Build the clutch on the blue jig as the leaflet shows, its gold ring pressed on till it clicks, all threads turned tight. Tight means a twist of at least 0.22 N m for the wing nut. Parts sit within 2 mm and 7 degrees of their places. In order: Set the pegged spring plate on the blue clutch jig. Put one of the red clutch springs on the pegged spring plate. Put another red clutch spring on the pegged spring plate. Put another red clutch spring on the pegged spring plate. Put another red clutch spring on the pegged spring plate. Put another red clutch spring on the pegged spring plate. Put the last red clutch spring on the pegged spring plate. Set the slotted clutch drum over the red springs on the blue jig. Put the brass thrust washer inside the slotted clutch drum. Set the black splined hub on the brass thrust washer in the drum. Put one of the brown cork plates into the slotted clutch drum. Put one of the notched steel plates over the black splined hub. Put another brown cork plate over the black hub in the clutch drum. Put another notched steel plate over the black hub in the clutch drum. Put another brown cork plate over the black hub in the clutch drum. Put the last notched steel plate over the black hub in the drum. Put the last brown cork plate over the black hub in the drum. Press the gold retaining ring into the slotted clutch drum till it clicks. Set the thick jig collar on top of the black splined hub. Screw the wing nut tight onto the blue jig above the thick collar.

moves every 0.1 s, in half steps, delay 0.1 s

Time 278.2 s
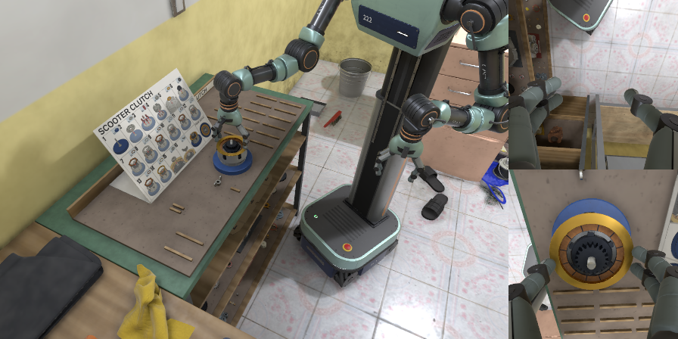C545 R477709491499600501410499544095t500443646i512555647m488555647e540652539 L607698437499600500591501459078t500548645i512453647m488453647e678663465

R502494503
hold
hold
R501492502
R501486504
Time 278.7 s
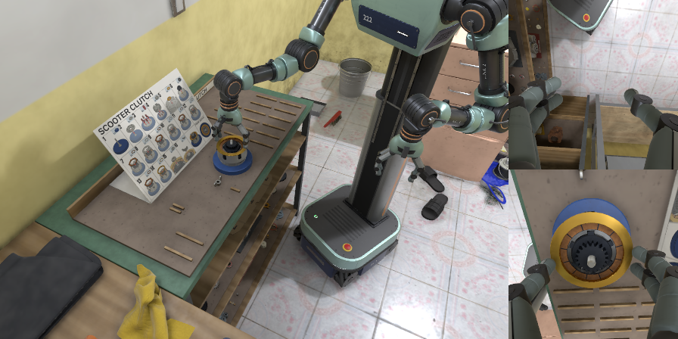C545 R477709491499600501410499544095t500443646i512555647m488555647e541652539 L607698437499600500591501459078t500548645i512453647m488453647e678663465

R501488526
R500494550t500506500i500496500m500497500
R500498575t500514500i500488500m500489500
R498500590m500489500
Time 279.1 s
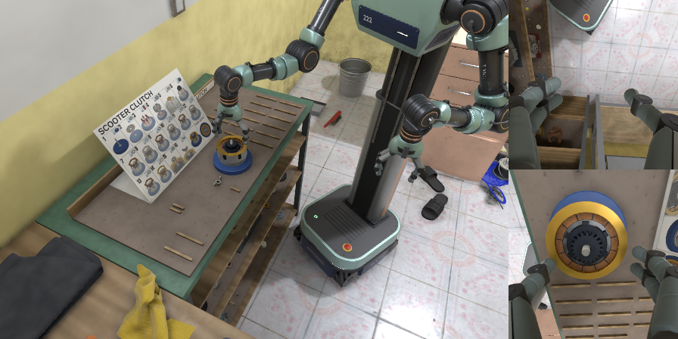C545 R477707497499600500410499544090t500446646i512553647m488554647e542656546 L607698437499600500591501459078t500548645i512453647m488453647e678663465

R497504603t500508500i500488500m500489500
R498506608i500488500m500488500
R498508608t500502500i500488500m500488500
R499508609501500497500t500504500i500488500m500488500
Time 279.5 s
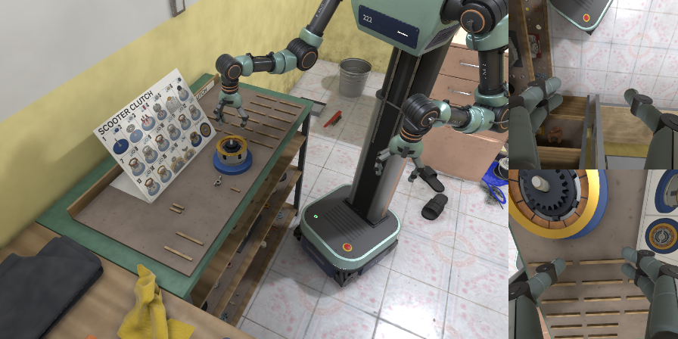C545 R476708520499600500410499544065t500456646i512538647m488539647e543662566 L607698437499600500591501459078t500548645i512453647m488453647e678663465

R499510607t500509500i500488500m500488500
R498510608t500511500i500488500m500488500
R497510606t500512500i500487500m500487500
R498510608t500512500i500494500m500489500
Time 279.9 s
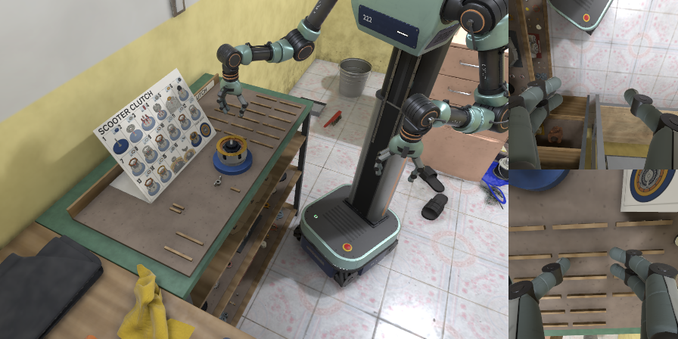C545 R476710540500600500410500544045t500464646i512526647m488527647e542662583 L607698437499600500591501459078t500548645i512453647m488453647e678663465

R499508595t500513500i500494500m500494500
R500508582t500504499i500498499m500498499
R500506565t500504498i500493498m500495498
R501504545t500504500i500498500m500498500
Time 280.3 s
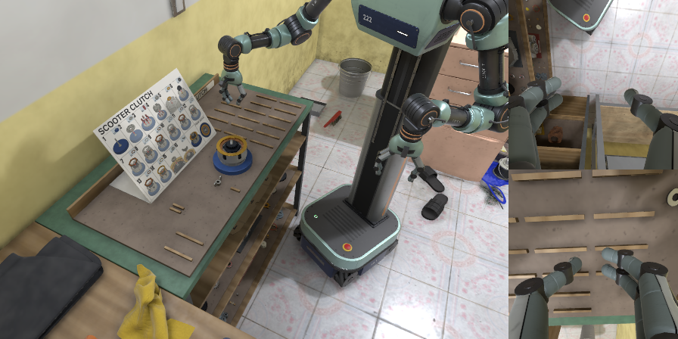C545 R475713563500600501410500544023t500477645i512518646m488517646e542654608 L607698438499600500591501459078t500548645i512453647m488453647e678663465

R502500521t500504500i500498500m500498500
R502498506t500508498i500497499m500496499
Rt500502500i500501500m500501500
Rt500502500i500498500m500498500
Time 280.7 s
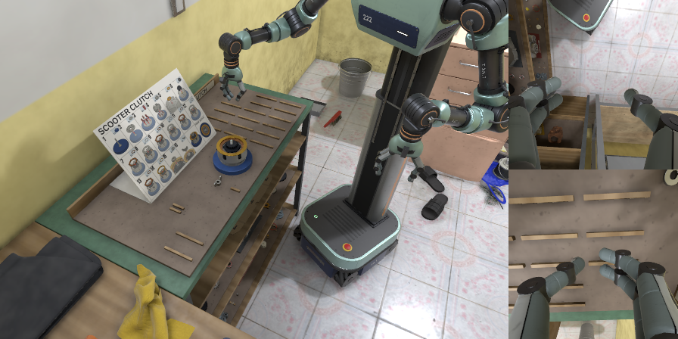C545 R475713567500600500410500544013t500483644i512514646m488514646e542652610 L607698437500600500591501459078t500548645i512453647m488453647e678663465

Rt500505499i500495499m500496499
Rt500500501i500501501m500502501
Ri500503501m500503501
Rt500497501
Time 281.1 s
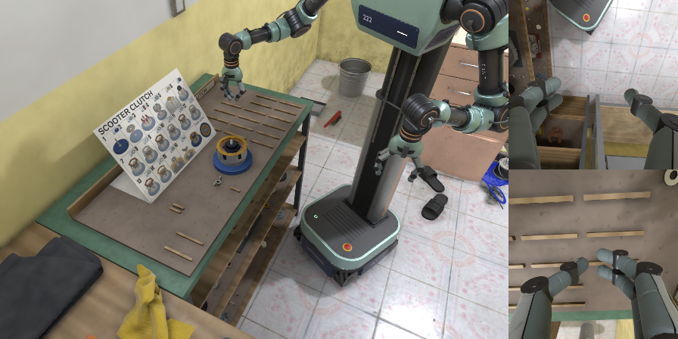C545 R475713567500600500410500544011t500485645i512513646m488513646e542652610 L607698438499600500591501459078t500548645i512453647m488453647e678663465

R502498499
hold
hold
hold
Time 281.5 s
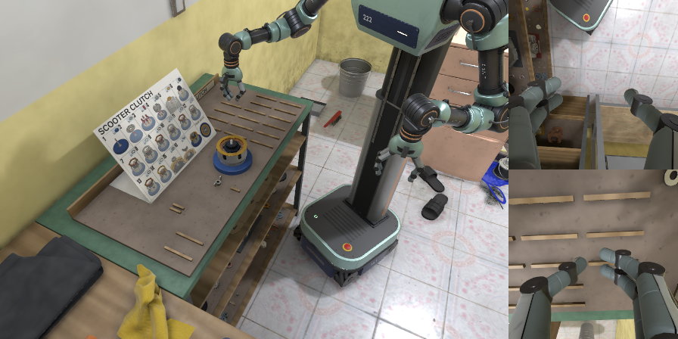C545 R475713567500600501410500544016t500483645i512516647m488516647e542653610 L607698437499600500591501459078t500548645i512453647m488453647e678663465

B503503504
B513511515
B525521528
B533529537
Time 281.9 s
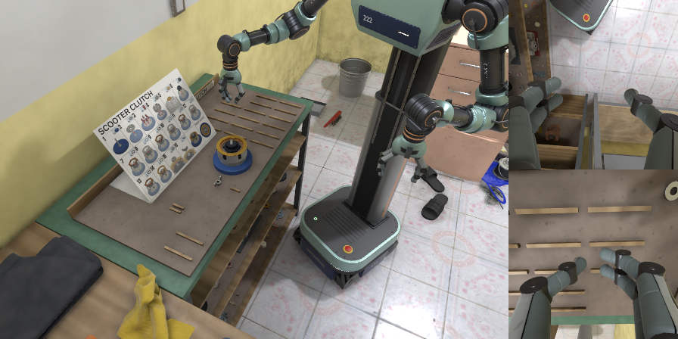C545 R474713560500600500409500541016t500483645i512516647m488516647e540653605 L609697434499600499592500462078t500548645i512453647m488453647e678663463

B536532541
B533529537
B522520526
B509508511
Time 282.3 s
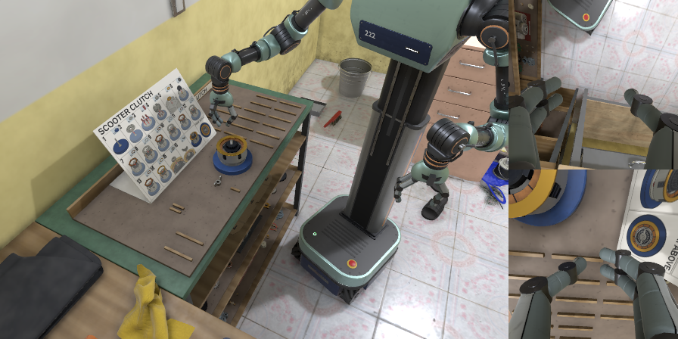C545 R467713516500600502405500530016t500483645i512516647m488516647e527653572 L616699408500600501596501473078t500548645i512453647m488453647e683663448

hold
hold
hold
hold
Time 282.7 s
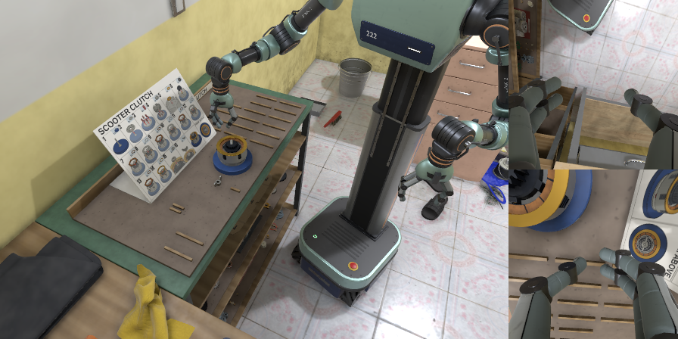C545 R468713521500600500405500530016t500483645i512516647m488516647e527652573 L617697413499600500596501473078t500548645i512453647m488453647e684662449

hold
hold
hold
hold
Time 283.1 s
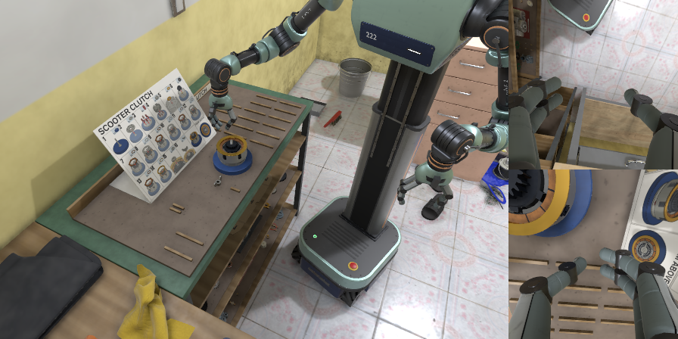C545 R467713518500600501405500530016t500483645i512516647m488516647e527653571 L617698410499600501596501473078t500548645i512453647m488453647e683663448

hold
E498500
E484498
E458496
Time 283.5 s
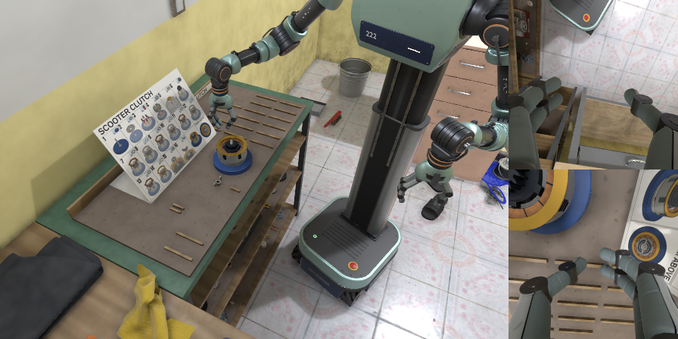C545 R467713519500600500405500530016t500483645i512516647m488516647e527653571 L617698411499600500596501473078t500548645i512453647m488453647e683663449

E424493
E393490
E370487
E357486
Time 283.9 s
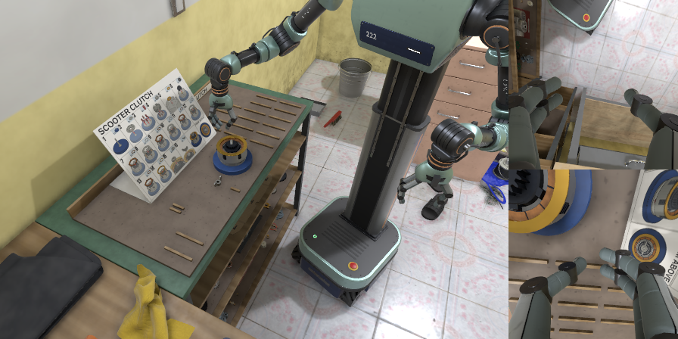C545 R467713519500600501405500530016t500483645i512516647m488516647e527652572 L617698411499600500596501473078t500548645i512453647m488453647e683663449

E358486
E370488
E396490
E430493
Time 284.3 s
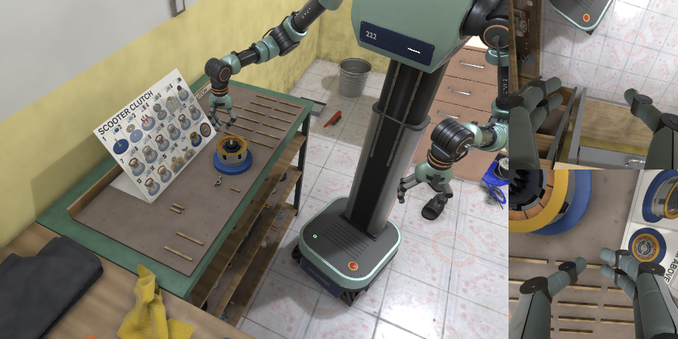C545 R467713519500600501405500530016t500483645i512516647m488516647e527653571 L617698411499600500596501473078t500548645i512453647m488453647e683663449

hold
hold
R502498500
hold
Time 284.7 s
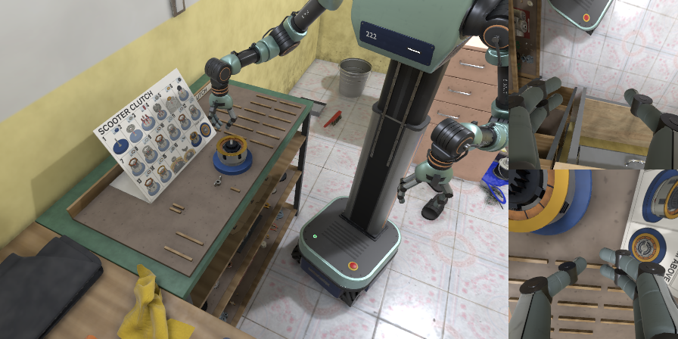C545 R467713519500600501405500530016t500483645i512516647m488516647e527653571 L617698411499600500596501473078t500548645i512453647m488453647e683663449

hold
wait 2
R496502524
R489506550
R481510572
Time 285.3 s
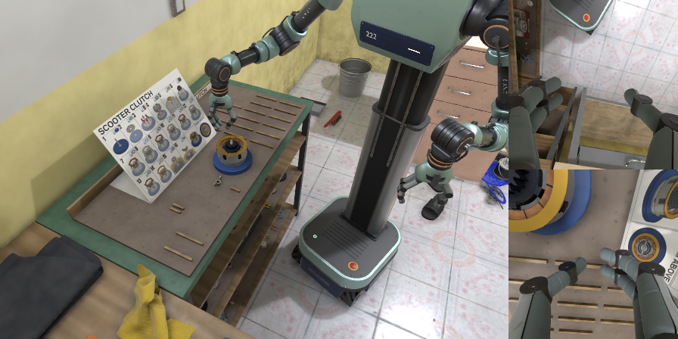C545 R466714522500600501405500530016t500483645i512516647m488516647e526650576 L617698411499600500596501473078t500548645i512453647m488453647e683663449

R477512584
R471514596
R467516600
R461516598
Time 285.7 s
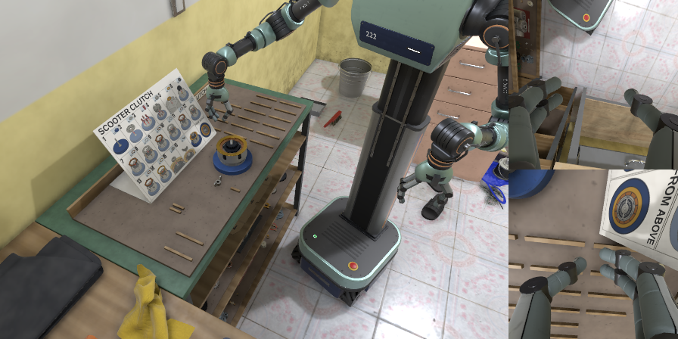C545 R461717541500600501405500530016t500483645i512516647m488516647e523639587 L617698411499600500596501473078t500548645i512453647m488453647e683663449

R459516590500500502500
R455518580
R451518567
R449516545
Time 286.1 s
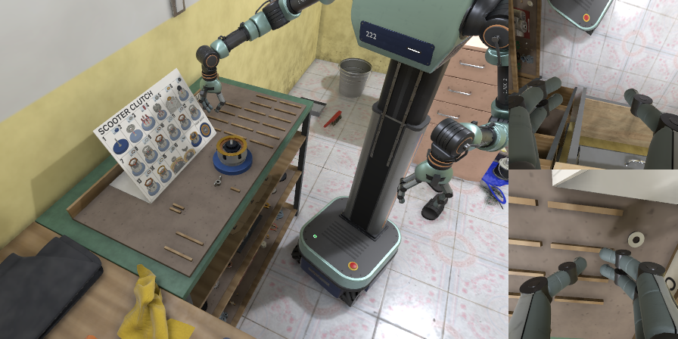C545 R451721560500600500405500530016t500483645i512516647m488516647e520636587 L617698411499600500596501473078t500548645i512453647m488453647e683663449

R448516523500500502500
R452512497
R460508476
R472506466
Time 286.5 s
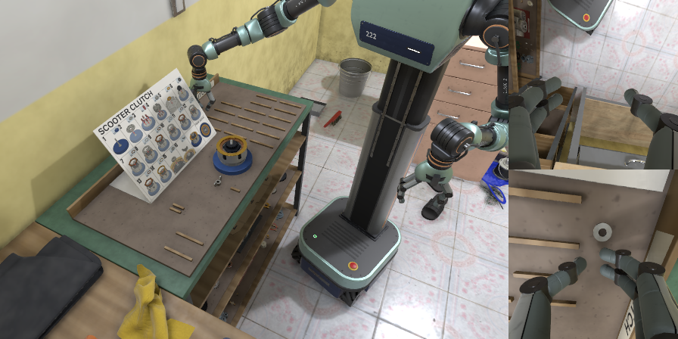C545 R440725563499600500405500530016t500483645i512516647m488516647e513640574 L617698411499600500596501473078t500548645i512453647m488453647e683663449

R482504466
R492500480
hold
R502496500500500500500
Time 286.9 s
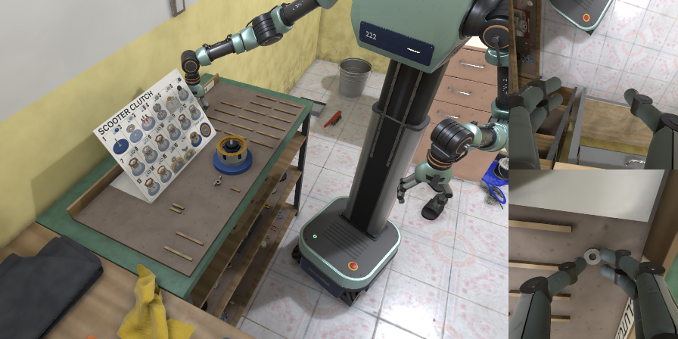C545 R436726558499600500405499530016t500483645i512516647m488516647e511641568 L617698411499600500596501473078t500548645i512453647m488453647e683663449

hold
hold
R504498500
hold
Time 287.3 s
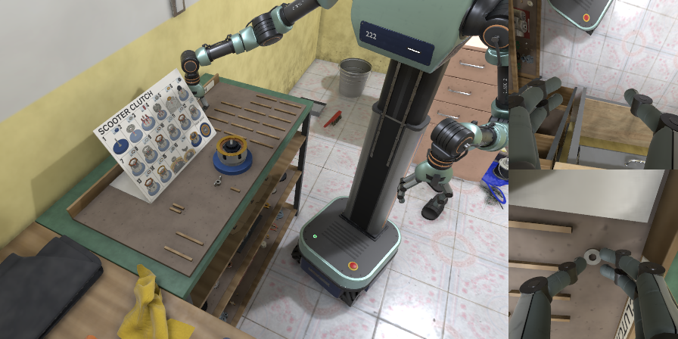C545 R436726558499600500405499530016t500483645i512516647m488516647e511641567 L617698411499600500596501473078t500548645i512453647m488453647e683663449

R502500502
R502504504500504500500
R502506504500508500500
R502506502500508502500
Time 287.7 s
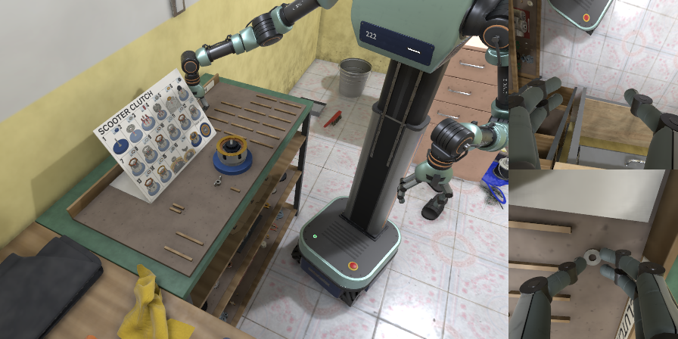C545 R436727558500600500405500532016t500483645i512516647m488516647e511641567 L617698411499600500596501473078t500548645i512453647m488453647e683663449

R502506502
R504506502500502500500
R502506500
R502504498
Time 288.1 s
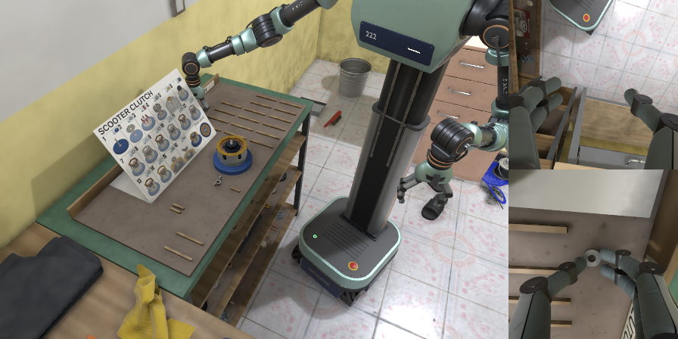C545 R436729559499600500406499535016t500483645i512516647m488516647e510641565 L617698411499600500596501473078t500548645i512453647m488453647e683663449

R504502500
hold
Rt500504500i500495500m500495500
hold
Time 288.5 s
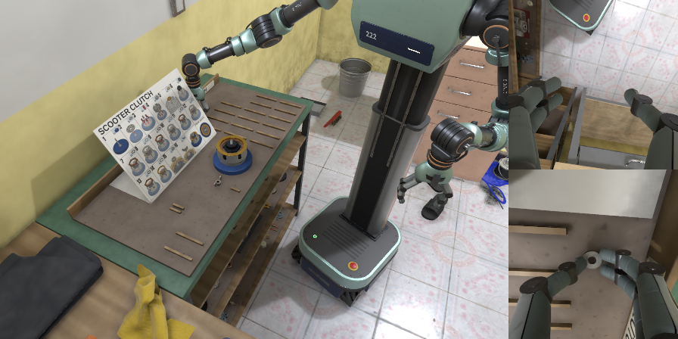C545 R436730558499600500406499535014t500484645i512515647m488515647e510641565 L617698411499600500596501473078t500548645i512453647m488453647e683663449

Ri500495500m500495500
Rt500504501i500495500m500494500
Rt500504500i500500499m500499499
Rt500505500i500500499m500500499
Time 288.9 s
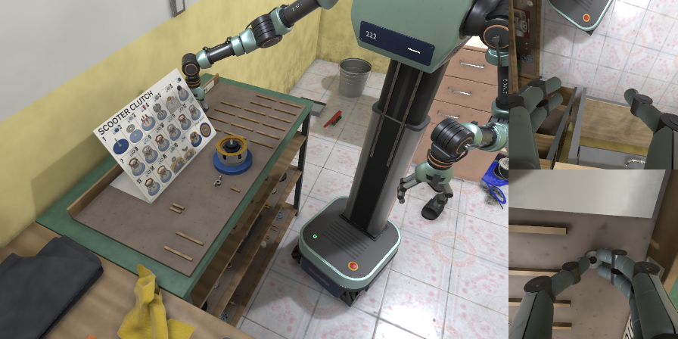C545 R436729558499600500406499535006t500488646i512512647m488512648e510641565 L617698411499600500596501473078t500548645i512453647m488453647e683663449

Rt500503498i500496498m500495498
Rt500508496i500491497m500490497
Rt500513493i500487495m500486495
Rt500515493i500486495m500485494
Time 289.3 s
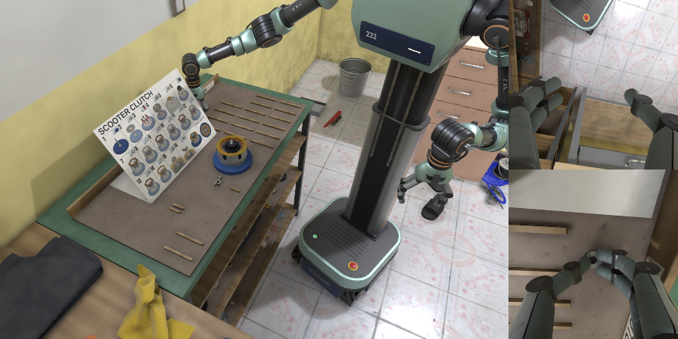C545 R436729558499600500406499535006t500488646i512511647m488511647e510641565 L617698411499600500596501473078t500548645i512453647m488453647e683663449

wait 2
R502496500
R504486502
R508464512
R512446524
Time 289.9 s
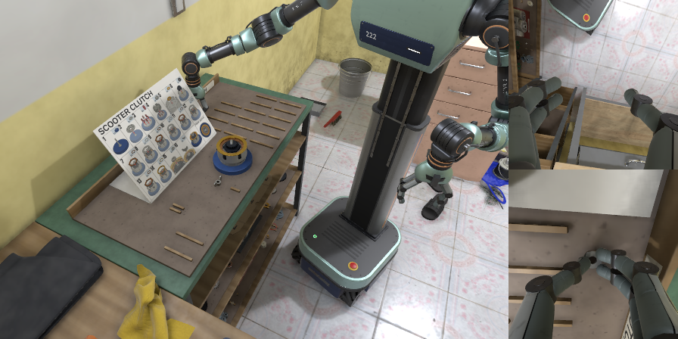C545 R436726559499600500406499535006t500488646i512511647m488511647e512641569 L617698411500600500596501473078t500548645i512453647m488453647e683663449

R520442530
R526448528
R528454518
R530460504
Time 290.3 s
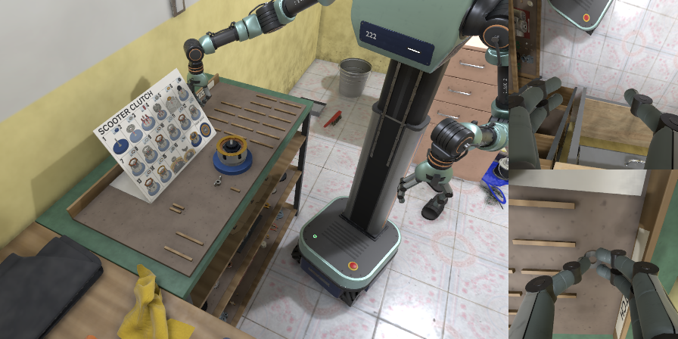C545 R441715565499600500406499535006t500488646i512511647m488511647e515634585 L617698411499600500596501473078t500548645i512453647m488453647e683663449

R532464488
R536466476
R538468464
R539472454
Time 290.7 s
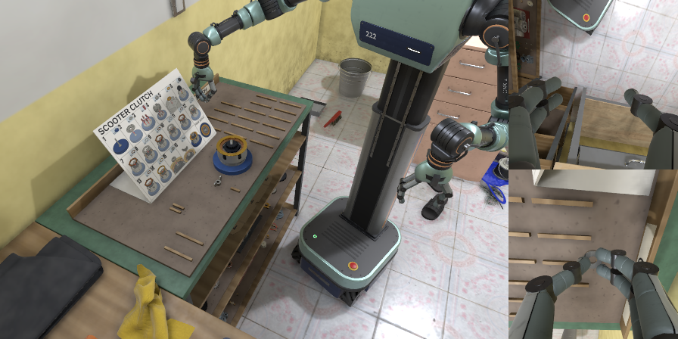C545 R448708560499600500406499535006t500488646i512511647m488511647e517625593 L617698411500600500596501473078t500548645i512453647m488453647e683663449

R541476444
R541480436
R539480426
R539482424
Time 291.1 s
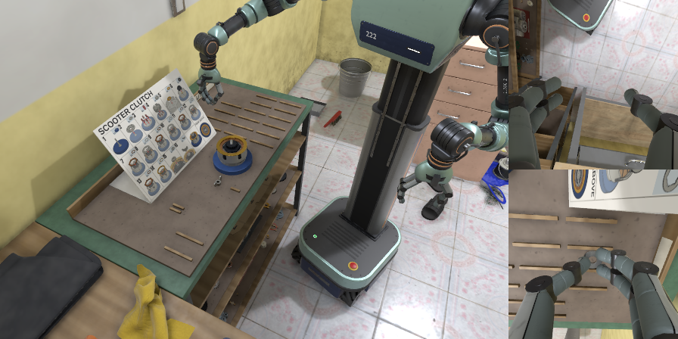C545 R456704546499600500406499535006t500488646i512511647m488511647e517626594 L617698411499600500596501473078t500548645i512453647m488453647e683663449

R541486418
R539488414
R539490412
R537492414
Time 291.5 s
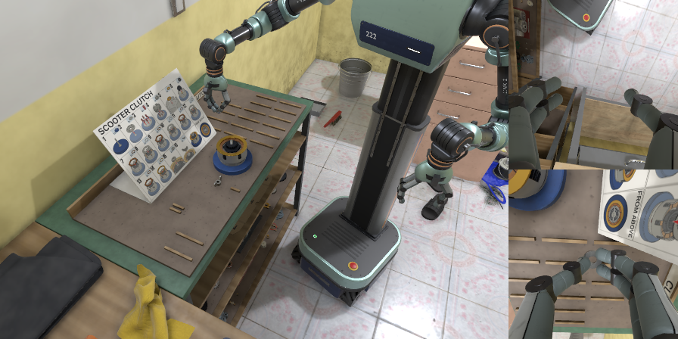C545 R464702528499600500406499535006t500488646i512511647m488511647e521640584 L617698411500600500596501473078t500548645i512453647m488453647e683663449

R535492414
R535494414
R533496418
R531496426
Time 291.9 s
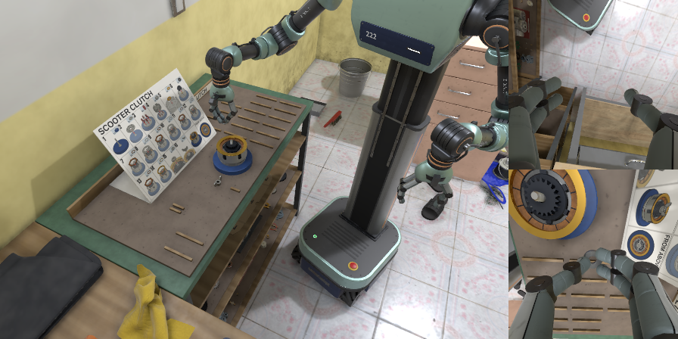C545 R471701509499600500406499535006t500488646i512511647m488511647e526654566 L617698411499600500596501473078t500548645i512453647m488453647e683663449

R527498432
R525498438
R521498448
R516498456
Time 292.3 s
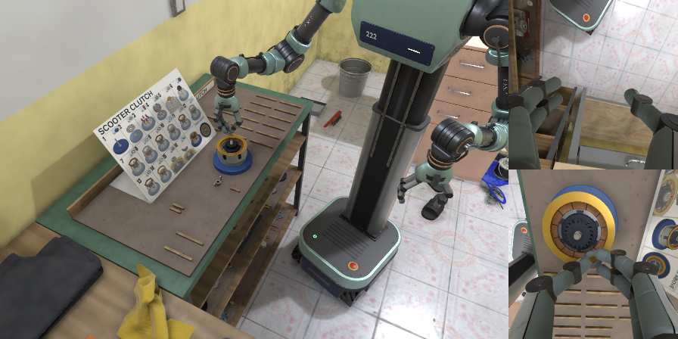C545 R476701496499600500406499535006t500488646i512511647m488511647e531661550 L617698411499600500596501473078t500548645i512453647m488453647e683663449

R512500468
R508500480
R504500492
hold
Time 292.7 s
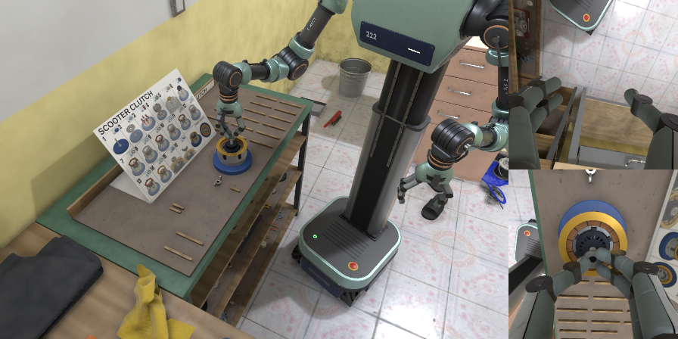C545 R477701490499600500406499535006t500488646i512511647m488511647e533662544 L617698411499600500596501473078t500548645i512453647m488453647e683663449

hold
R500500502
R498502500
R498506498
R500510500
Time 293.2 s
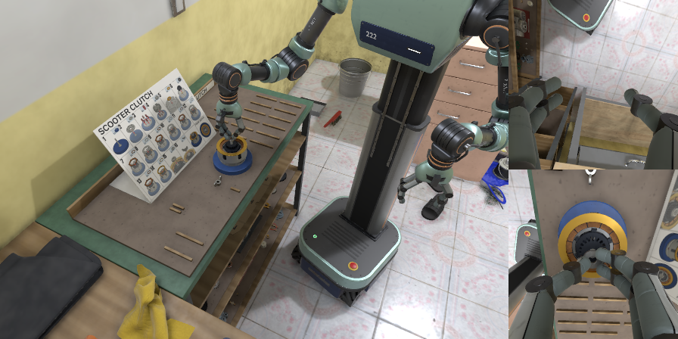C545 R477702490499600500406499535006t500488646i512511647m488511647e533662544 L617698411499600500596501473078t500548645i512453647m488453647e683663449

R502510502
R502510502
R502506502
R502504502m500486494
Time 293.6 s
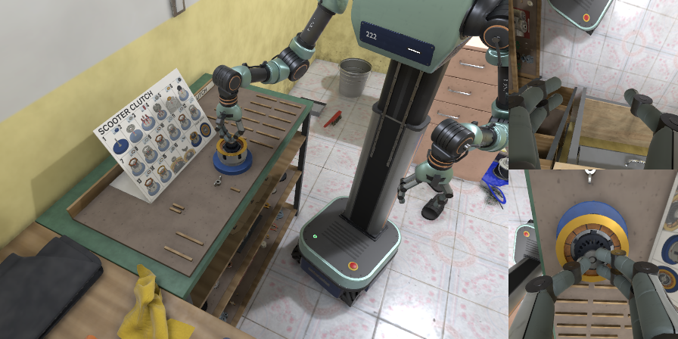C545 R477705490499600500406499535006t500488646i512511647m488511647e533663544 L617698411499600500596501473078t500548645i512453647m488453647e683663449

Rt500511495i500491496m500490496
Rt500503498i500498498m500498498
Rt500497499i500503499m500503499
Rt500496500i500504500m500504500
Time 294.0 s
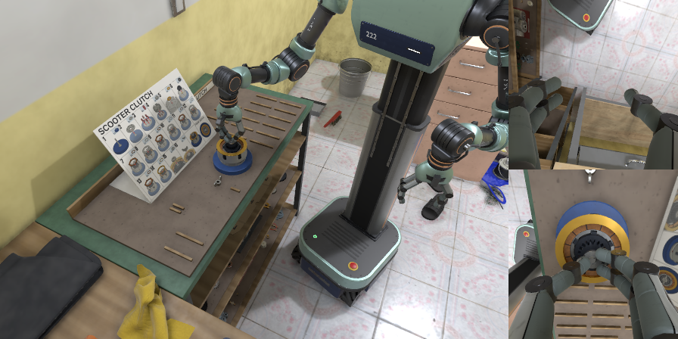C545 R477705490499600500406499535007t500487645i512511646m488511646e534663544 L617698411499600500596501473078t500548645i512453647m488453647e683663449

Rt500495500i500505500m500505500
Rt500498500i500503500m500502500
Rt500499500i500501500
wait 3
R502492500
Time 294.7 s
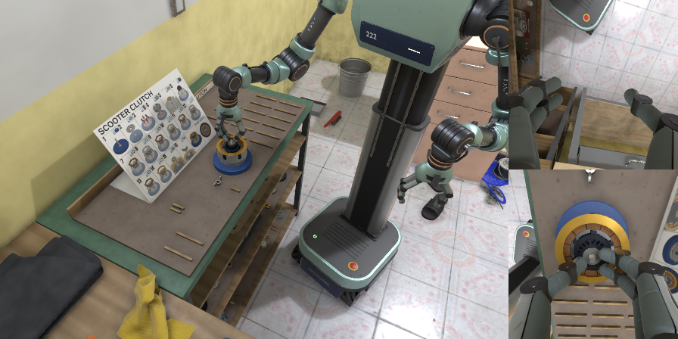C545 R477705490499600500406499535015t500484645i512515646m488515646e534663544 L617698411499600500596501473078t500548645i512453647m488453647e683663449

R500488498
R494490482500502500500
R486498462500504502500t500495500i500505500m500505500
R481510444500504502500
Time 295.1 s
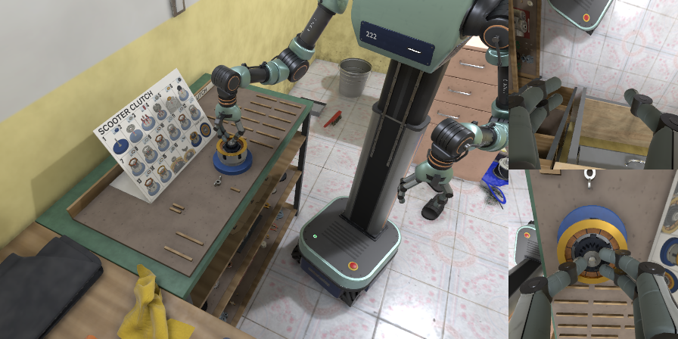C545 R475704486499600500407499536016t500483645i512516646m488516646e533662539 L617698411499600500596501473078t500548645i512453647m488453647e683663449

R479520434502506502500m500505500
R477530428502506502500
R479540428500506502500
R481548436500506504500
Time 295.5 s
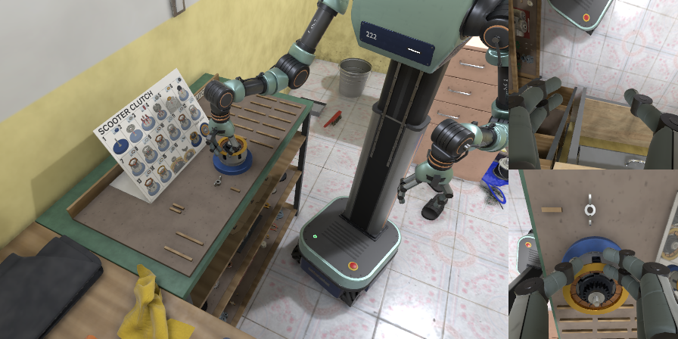C545 R470711470498600501409498540025t500479645i512520646m488520647e531659522 L617698411499600500596501473078t500548645i512453647m488453647e683663449

R485550446500506504500
R488544456
R492532470498502502500
R498516486
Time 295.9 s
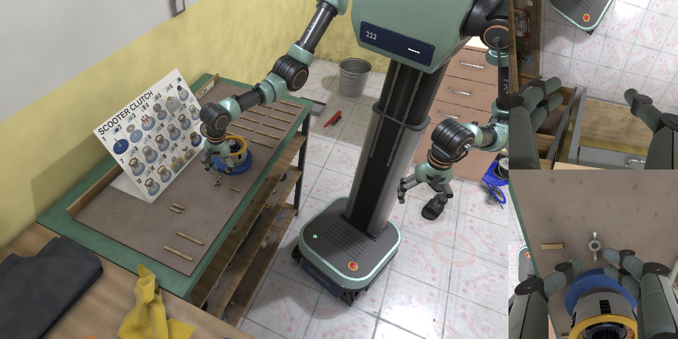C545 R466720460497600502410496543025t500479645i512520646m488521647e528653512 L617698411499600500596501473078t500548645i512453647m488453647e683663449

R500504498
hold
hold
R500502504500502500500
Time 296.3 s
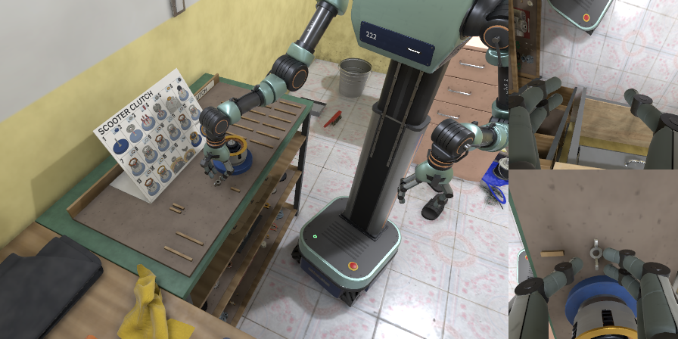C545 R466721460496600501410496543025t500479645i512520646m488521647e528653511 L617698411499600500596501473078t500548645i512453647m488453647e683662449

R498506504
R498508504500502500500
R498512506
R500528504
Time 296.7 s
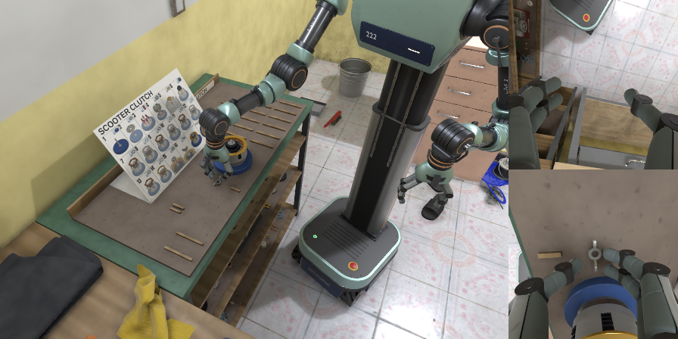C545 R466724460497600502411496544025t500479645i512520646m488521647e527653511 L617698411499600500596501473078t500548645i512453647m488453647e683663449

R502540504
R502530502
R500512500
hold
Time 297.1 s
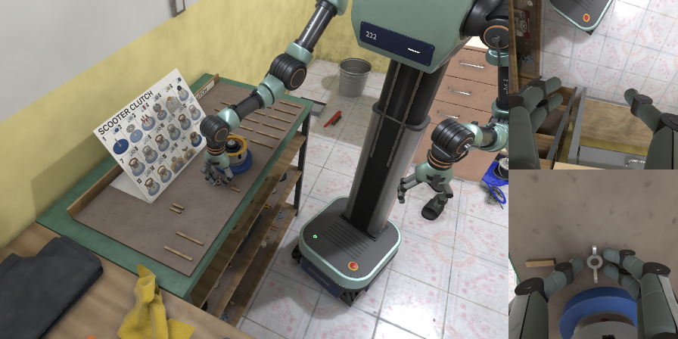C545 R466730460497600502411496545025t500479645i512520646m488521647e526651510 L617698411499600500596501473078t500548645i512453647m488453647e683663449

R502498502
Rt500503500i500496500m500496500
Rt500504500m500495500
Rt500504500i500495500
Rt500504500i500495500m500495500
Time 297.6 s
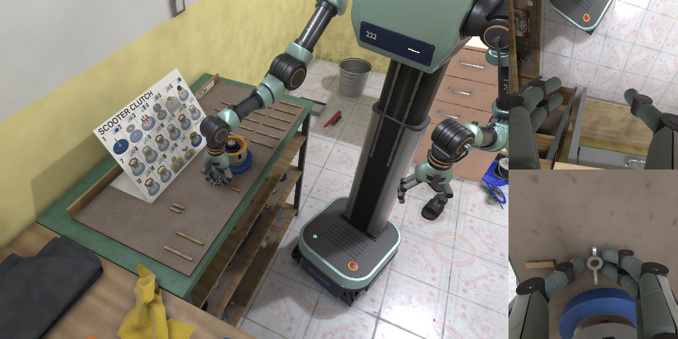C545 R466730461497600501411496544019t500481645i512517646m488517647e526651510 L617698411499600500596501473078t500548645i512453647m488453647e683663449

Rt500504500i500495500m500495500
Rt500504500i500495500m500495500
Rt500499500i500501500m500498500
Rt500504498i500497498m500497498
